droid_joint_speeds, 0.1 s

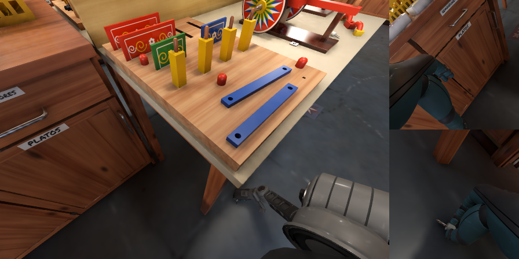R joints -30 12 17 57 98 -39 -121, 122 -383 17, 1 0 -100, 87 50 1, 1, tips 15 35 124, 16 58 125, 7 44 66, -10 41 58. L joints 39 77 5 113 97 -98 2, 420 401 820, 0 0 -100, -88 47 0, 96, tips 15 12 123, 21 -106 124, 4 -106 125, -13 -107 122. Torso joints 8. Base. Head -48 55. Camera 209 -53 1082, 39 -43 -81, -74 -67 0

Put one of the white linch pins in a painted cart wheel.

[-0.17, 0.02, -0.04, 0.29, -0.08, 0.04, 0.23, 1.00, 0.000, 0.000, 0.000, 0.000, 0.000, 0.000, 0.000, 0.000, 0.000, 0.000, 0.000, 0.000, 0.01, 0.00, -0.01, 0.00, 0.00, 0.00, 0.00, 0.00, 0.000, 0.000, 0.000, 0.000, 0.000, 0.000, 0.000, 0.000, 0.000, 0.000, 0.000, 0.000, 0.000, 0.000, 0.000, 0.00, 0.00, 0.00]
